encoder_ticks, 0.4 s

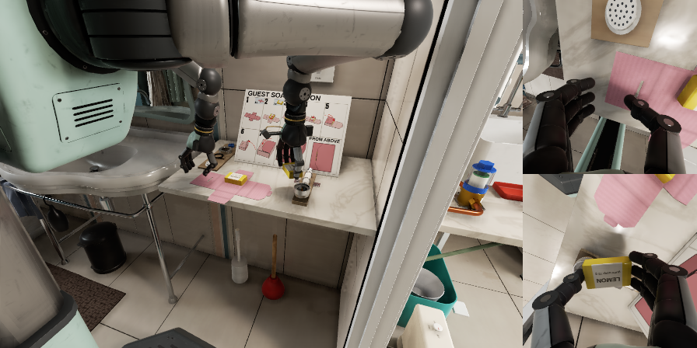R joints 91 51 -104 103 -74 -4 102, 513 -281 959, 4 2 -100, 77 64 4, 65, tips 0 -45 145, 23 36 147, 0 38 147, -23 38 147. L joints 95 -1 -123 90 -72 8 -80, 455 47 904, -5 26 -96, 17 -95 -26, 43, tips 0 30 143, 23 -30 146, 0 -30 146, -23 -30 146. Torso joints 830. Base. Camera -168 -498 1326, 79 37 -49, 43 -90 0
3078,2631,861,3226,1207,2003,3207,65,0,-45,145,23,36,147,0,38,147,-23,38,147,3123,2036,647,3069,1231,2135,1134,43,0,30,143,23,-30,146,0,-30,146,-23,-30,146,830,0,0,2048

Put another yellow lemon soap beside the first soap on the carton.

3072,2547,848,3274,1221,1991,3056,51,0,-34,144,23,31,145,0,31,146,-23,31,146,3129,2038,641,2942,1213,2348,1490,37,0,27,144,23,-28,146,0,-29,146,-23,-29,146,827,0,0,2048
